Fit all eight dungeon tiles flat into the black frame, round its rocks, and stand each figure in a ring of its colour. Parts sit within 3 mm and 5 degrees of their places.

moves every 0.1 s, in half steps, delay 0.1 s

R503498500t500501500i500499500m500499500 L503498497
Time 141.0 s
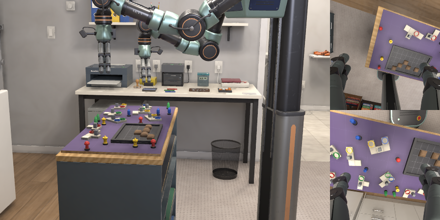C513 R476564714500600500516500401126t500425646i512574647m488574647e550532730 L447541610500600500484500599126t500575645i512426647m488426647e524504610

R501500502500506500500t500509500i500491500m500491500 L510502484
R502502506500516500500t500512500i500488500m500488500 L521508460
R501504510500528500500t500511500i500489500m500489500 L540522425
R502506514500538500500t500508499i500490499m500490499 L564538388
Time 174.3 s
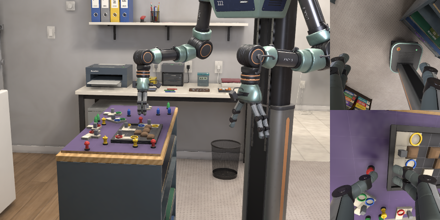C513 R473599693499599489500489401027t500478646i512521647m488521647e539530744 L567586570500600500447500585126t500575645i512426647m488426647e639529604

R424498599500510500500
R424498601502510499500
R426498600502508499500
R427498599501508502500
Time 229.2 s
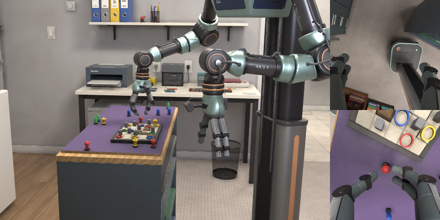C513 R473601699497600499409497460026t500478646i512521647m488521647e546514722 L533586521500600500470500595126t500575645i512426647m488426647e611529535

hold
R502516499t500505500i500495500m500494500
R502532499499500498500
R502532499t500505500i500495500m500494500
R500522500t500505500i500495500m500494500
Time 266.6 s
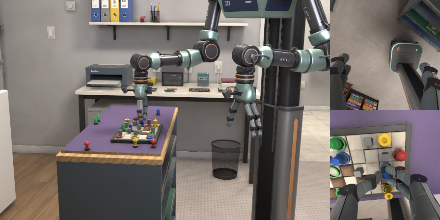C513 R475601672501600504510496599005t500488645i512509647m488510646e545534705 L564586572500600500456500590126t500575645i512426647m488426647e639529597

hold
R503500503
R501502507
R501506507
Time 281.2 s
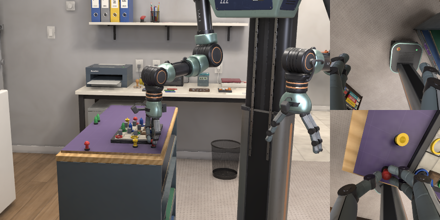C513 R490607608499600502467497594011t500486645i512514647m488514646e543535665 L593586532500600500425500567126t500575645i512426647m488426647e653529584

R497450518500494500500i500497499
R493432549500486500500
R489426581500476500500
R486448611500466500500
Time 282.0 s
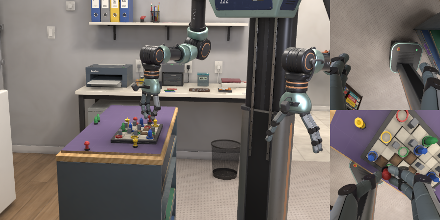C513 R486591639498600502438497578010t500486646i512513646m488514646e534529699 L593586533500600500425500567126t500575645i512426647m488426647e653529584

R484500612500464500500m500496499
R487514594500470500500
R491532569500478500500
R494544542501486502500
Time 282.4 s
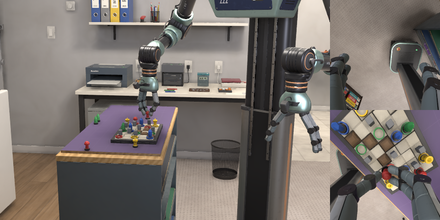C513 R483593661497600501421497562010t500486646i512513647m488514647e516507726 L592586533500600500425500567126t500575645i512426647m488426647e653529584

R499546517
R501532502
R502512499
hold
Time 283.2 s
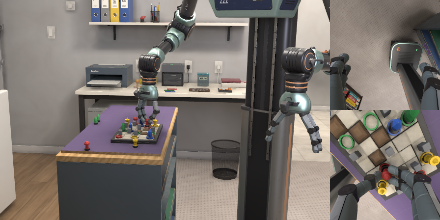C513 R482602664497600502419496558010t500486646i512513647m488514647e519508725 L592586533500600500425500567126t500575645i512426647m488426647e653529584

R503508500
R500508500
R500506500
R500504500
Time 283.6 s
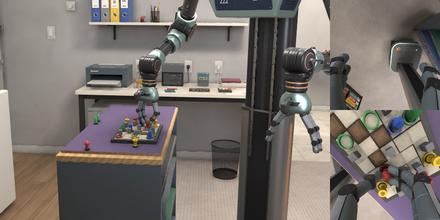C513 R482603664497600501419496558010t500486646i512513647m488514647e521509724 L593586533500600500425500567126t500575645i512426647m488426647e653529584

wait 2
Rt500503499i500497499m500497499
Rt500501500i500499500m500499500
R500500500t500499500i500501500m500501500
Rt500498500i500502500m500502500
Rt500497500i500504500m500504500
Rt500496500i500505500m500505500
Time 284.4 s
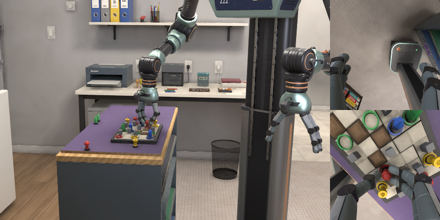C513 R482604664497600502419496558013t500485646i512515647m488516647e521510724 L593586533500600500425500567126t500575645i512426647m488426647e653529584

Rt500494500i500506500m500506500
Rt500495500i500504500m500503500
hold
hold
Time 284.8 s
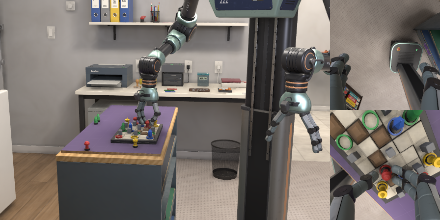C513 R482604664497600502419496558025t500479646i512521647m488521647e521510724 L592586533500600500425500567126t500575645i512426647m488426647e653529584

R501496502
R501492502
R501486502
R500470500
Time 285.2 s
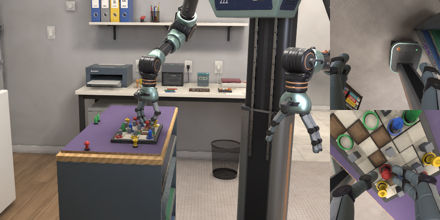C513 R482603664497600501419496558025t500478646i512521647m488521647e521509724 L593586533500600500425500567126t500575645i512426647m488426647e653529584

R494458502500502500500
R474460510499506498500
R449472521499510498500
R420486536502514499500
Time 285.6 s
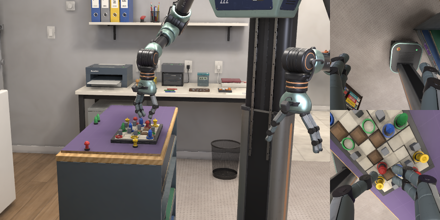C513 R479596665497600501420497560026t500478646i512521647m488521647e512502728 L593586533500600500425500567126t500575645i512426647m488426647e653529584

R401496547502518499500
R394500556500520500500
R396498560500522500500
R398498566500522500500
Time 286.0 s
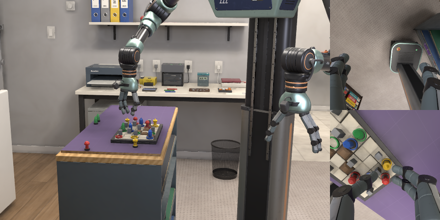C513 R459595676498600502429497570026t500478646i512521647m488521647e493489728 L592586533500600500425500567126t500575645i512426647m488426647e653529584

R403498569500520500500
R407500576501520502500
R410504579501520502500
R415516582500520503500
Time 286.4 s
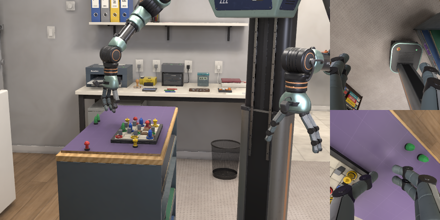C513 R438595690499600503440497580026t500478646i512521647m488521647e485482726 L592586533500600500425500567126t500575645i512426647m488426647e653529584

R424528580500520503500
R445528564501516502500
R466522543502510499500
R484510522
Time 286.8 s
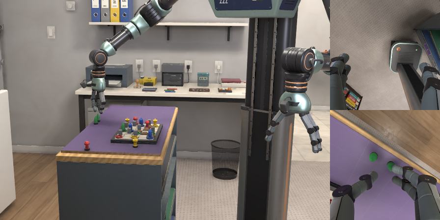C513 R424600705499600502451498587026t500478646i512521647m488521647e486493721 L592586533500600500425500567126t500575645i512426647m488426647e653529584

hold
R503498500
hold
hold
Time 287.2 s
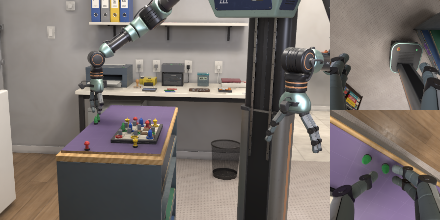C513 R423601706499600503451497587026t500478646i512521647m488521647e486496719 L592586533500600500425500567126t500575645i512426647m488426647e653529584

hold
R503498500
R504498499
hold
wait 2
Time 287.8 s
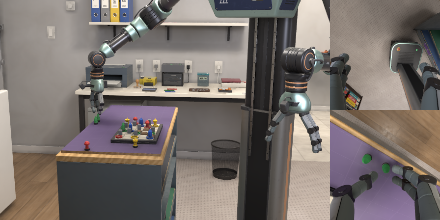C513 R423601706499600503451497587026t500478646i512521647m488521647e486496719 L592586533500600500425500567126t500575645i512426647m488426647e653529584

R503512500500500503500t500505500i500495500m500495500
R501526502
R503528500t500505500i500495500m500495500
R502520499t500505500i500495500m500495500
R503510500t500505500i500495500m500495500
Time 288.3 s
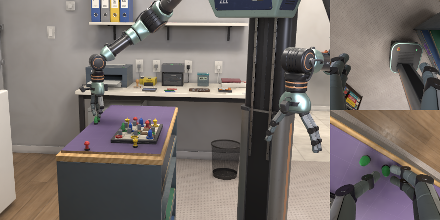C513 R423606707498600503451497587017t500483646i512517647m488516647e487500716 L592586533500600500425500567126t500575645i512426647m488426647e653529584

R503504500t500505500i500495500m500495500
Rt500505500i500494500m500495500
Rt500505500i500494500m500495500
R503490500t500500499i500497500m500499500
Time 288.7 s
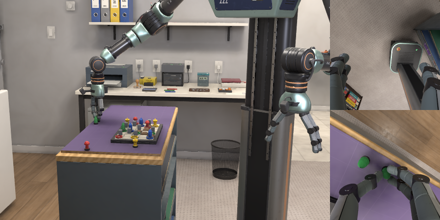C513 R423607706498600503451497587006t500488646i512511647m488511647e488502715 L592586533500600500425500567126t500575645i512426647m488426647e653529584

R501482502t500504498i500497498m500497498
R500466500t500505498i500497498m500496498
R503448495t500506498i500497498m500496498
R506430473500492500500
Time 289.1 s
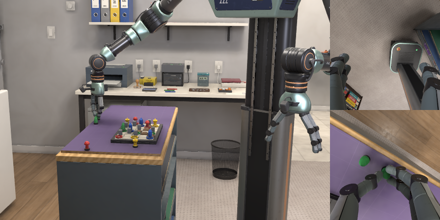C513 R423604707498600503451496587004t500489646i512510647m488510647e487498718 L592586533500600500425500567126t500575645i512426647m488426647e653529584

R512422444500482500500
R525446404500470500500
R538476379499462498500
R546494374499458498500
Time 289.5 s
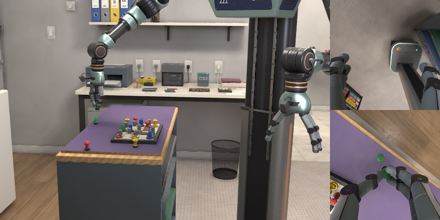C513 R425591696497600503441496581004t500489646i512510646m488510647e482483723 L592586533500600500425500567126t500575645i512426647m488426647e653529584

R555496375500456500500
R565498387500456500500
R578498392500456500500
R590498399500456500500
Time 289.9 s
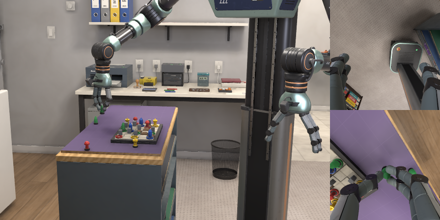C513 R436591671497600502420496560004t500489646i512510646m488510647e487496720 L592586533500600500425500567126t500575645i512426647m488426647e653529584

R599498407498456501500
R610498419497456500500
R618502428499456498500
R606518444500462500500
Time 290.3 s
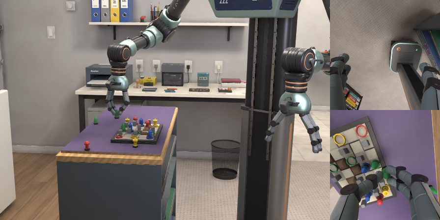C513 R455591651496600501405496532004t500489646i512510646m488510647e500511715 L592586532500600500425500567126t500575645i512426647m488426647e653529584

R585536460500472500500
R551546479500484500500
R522546491
R504530499
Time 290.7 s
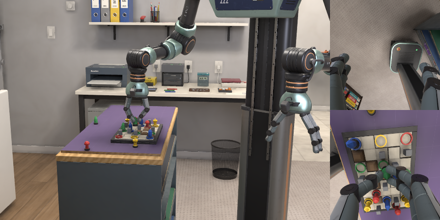C513 R473597642496600500401496511004t500489646i512510646m488510647e520524706 L593586532500600500425500567126t500575645i512426647m488426647e653529584

R498510501500500500500
hold
hold
hold
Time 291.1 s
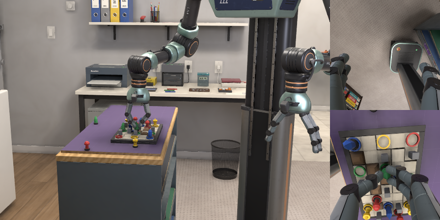C513 R473601642496600500401496510004t500489646i512510646m488510647e522525704 L592586533500600500425500567126t500575645i512426647m488426647e653529584

hold
hold
R500500503
hold
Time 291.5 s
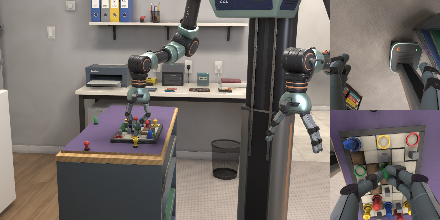C513 R473601642496600500401496510004t500489646i512510646m488510647e522525704 L593586532500600500425500567126t500575645i512426647m488426647e653529584

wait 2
R501500502
R504504502
R504508502
R501510502
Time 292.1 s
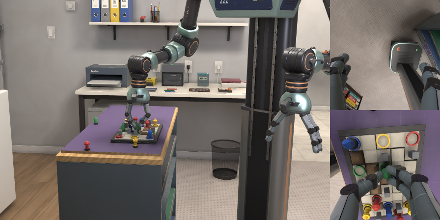C513 R473601642496600500401496510004t500489646i512510646m488510647e522525704 L592586532500600500425500567126t500575645i512426647m488426647e653529584

R501508502
R501506502
hold
hold
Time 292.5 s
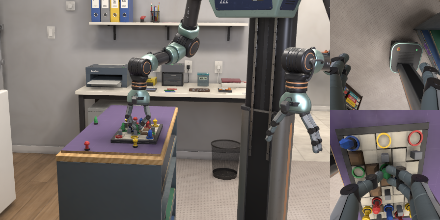C513 R473603643496600500401496510004t500489646i512510646m488510647e523526704 L592586532500600500425500567126t500575645i512426647m488426647e653529584

hold
Rt500504498i500498499m500497499
Rt500499499i500502500m500502500
Rt500494500i500507500m500506500
Rt500492500i500508500m500507500
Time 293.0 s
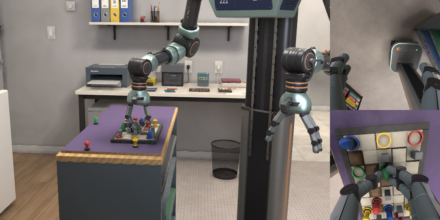C513 R473603643496600500401496510004t500489645i512510646m488511647e523526704 L592586533500600500425500567126t500575645i512426647m488426647e653529584

Rt500493500i500507500m500507500
Rt500496500m500504500
Ri500501500
hold
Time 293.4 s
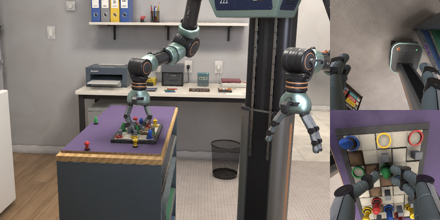C513 R473603643496600500401496510020t500481645i512518646m488518647e523526704 L592586533500600500425500567126t500575645i512426647m488426647e653529584

R501496502
R501490502
R501482502
R500472500
R500464500
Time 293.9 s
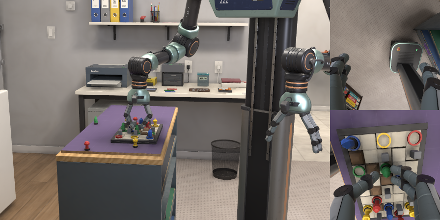C513 R473602643496600500401496511020t500481645i512518646m488518647e522525705 L592586532500600500425500567126t500575645i512426647m488426647e653529584

R500462500
R501470502
R501484502
hold
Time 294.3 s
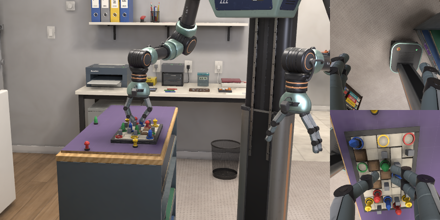C513 R473595642496600500401496510020t500481645i512518646m488518647e519523708 L592586533500600500425500567126t500575645i512426647m488426647e653529584

hold
R502494485t500497500i500503500m500503500
R501488462
R503490428m500502500
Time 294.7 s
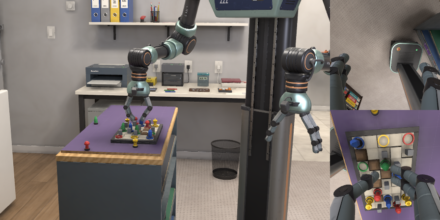C513 R473594642496600500401496510021t500480645i512518646m488519647e519524707 L592586533500600500425500567126t500575645i512426647m488426647e653529584

R504498401
R505514384502500499500
R504530390
R504536411
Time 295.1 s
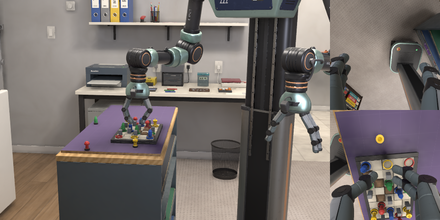C513 R473594624496600500401496511026t500478645i512521647m488521647e526533685 L592586533500600500425500567126t500575645i512426647m488426647e653529584

R504532444
R502520475
hold
hold
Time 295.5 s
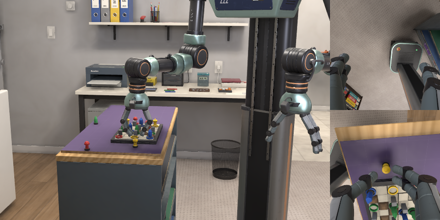C513 R474601610497600501401497510026t500478645i512521647m488521647e529536669 L592586532500600500425500567126t500575645i512426647m488426647e653529584

hold
hold
hold
hold
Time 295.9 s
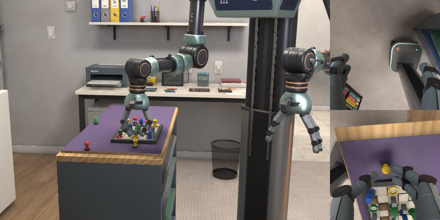C513 R474601610497600501401497510026t500478645i512521647m488521647e529536669 L593586532500600500425500567126t500575645i512426647m488426647e653529584

R500500503
hold
hold
hold
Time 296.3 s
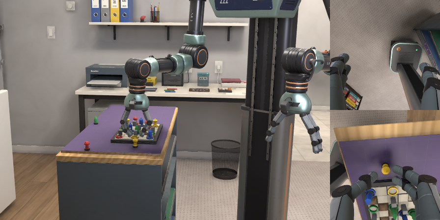C513 R474601610497600501401496510026t500478645i512521647m488521647e529536669 L592586532500600500425500567126t500575645i512426647m488426647e653529584

R503514503t500505500i500495500m500495500
R503528503
R503530503t500505500i500495500m500495500
R500522503t500505500i500495500m500495500
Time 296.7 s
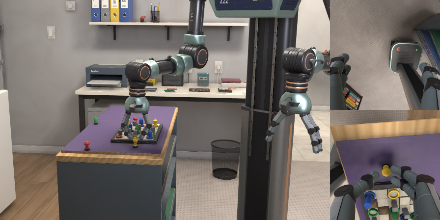C513 R474605610497600501401497510018t500482645i512517647m488517647e529536669 L592586532500600500425500567126t500575645i512426647m488426647e653529584

R500512503t500505500i500495500m500495500
R501504502t500505500i500495500m500495500
Rt500501500i500499500m500499500
R501498502t500503498i500497498m500497498
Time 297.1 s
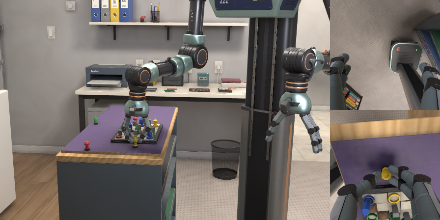C513 R474607610497600501401496510011t500486646i512514647m488513647e528536668 L592586532500600500425500567126t500575645i512426647m488426647e653529584

R501494502t500504498
R500484503t500506498i500495498m500496498
R499464508499498498500i500496499m500496499
R499446517
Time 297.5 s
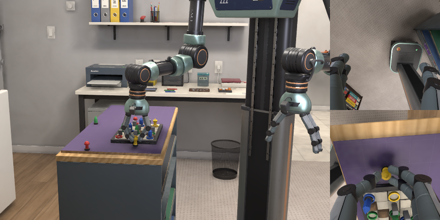C513 R474605610497600501401497510010t500486645i512514646m488513646e529536669 L592586532500600500425500567126t500575645i512426647m488426647e653529584

R496432544500494500500
R491432569500490500500
R491466577500488500500
R491512569500490500500
